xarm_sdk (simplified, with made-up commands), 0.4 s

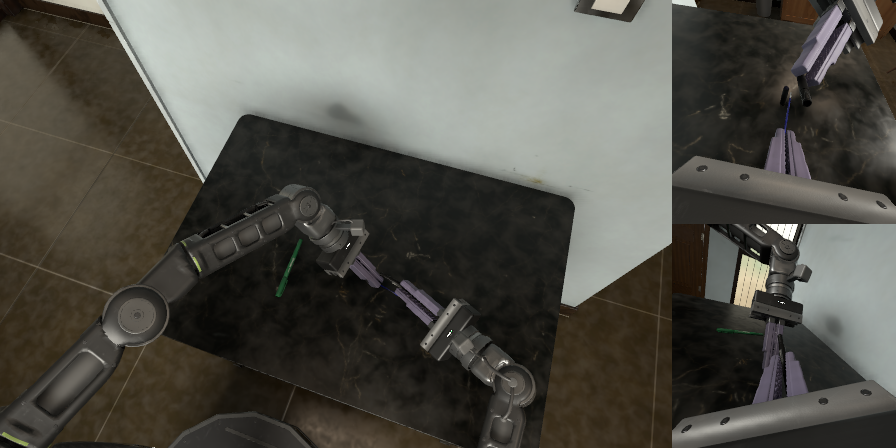R 603 -270 110, 48 85 -23, 79 -30 53, 9. L 625 -201 48, -12 -63 -77, -98 19 0, 2. Camera 297 -273 1010, 40 18 -90, 33 -94 -4
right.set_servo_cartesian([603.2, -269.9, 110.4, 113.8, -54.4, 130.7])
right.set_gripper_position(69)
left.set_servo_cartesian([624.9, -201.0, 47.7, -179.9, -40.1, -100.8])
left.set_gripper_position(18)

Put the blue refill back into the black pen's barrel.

right.set_servo_cartesian([603.2, -270.0, 110.6, 113.8, -54.3, 130.7])
right.set_gripper_position(0)
left.set_servo_cartesian([625.2, -195.1, 58.1, -180.5, -37.0, -100.4])
left.set_gripper_position(31)
